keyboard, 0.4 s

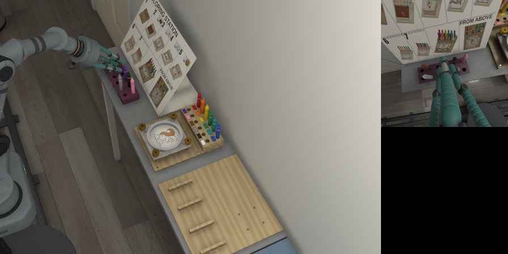R -228 1314 1251, 62 72 32, 72 -35 -60, 25. Base. Camera 2295, 3 81 59, 100 -4 0

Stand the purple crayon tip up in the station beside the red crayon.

> d18 f18 w9
